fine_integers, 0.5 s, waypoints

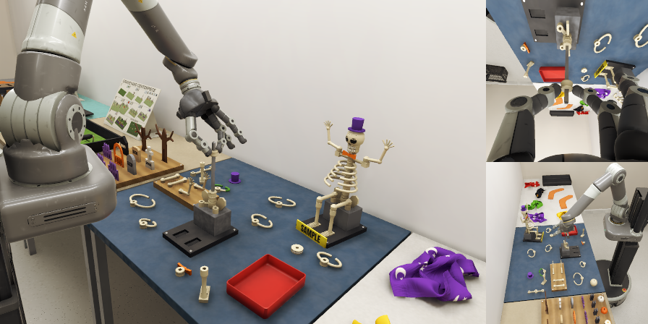R 496 115 283, 11 -53 -84, 98 18 2, 19, tips 0 -23 176, 30 94 176, 0 19 178, -30 94 177. Base. Camera -13 -755 636, 54 76 -37, 82 -56 5
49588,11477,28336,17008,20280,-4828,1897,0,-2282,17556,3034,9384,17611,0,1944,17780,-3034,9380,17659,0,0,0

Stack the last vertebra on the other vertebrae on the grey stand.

49506,11584,18802,16998,20303,-4761,307,0,-773,16983,3034,9423,17652,0,-207,16929,-3034,9479,17659,-4,0,2
